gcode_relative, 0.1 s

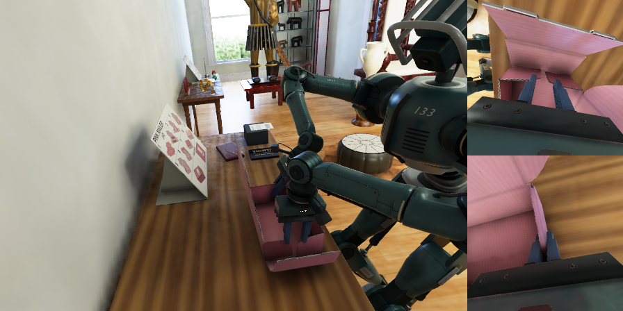R 491 -79 830, 58 -4 -82, -5 -100 1, 8. L 508 168 861, 8 -1 -100, 100 -6 8, 34. Base. Camera 702 646 1379, -10 -88 -47, -98 16 -8

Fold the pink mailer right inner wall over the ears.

T1 G91 G1 X0.0 Y0.0 Z0.0 A0.0 B0.0 C0.0 S4.7
T2 G91 G1 X-2.1 Y0.7 Z20.6 A0.1 B0.1 C-1.4 S28.3
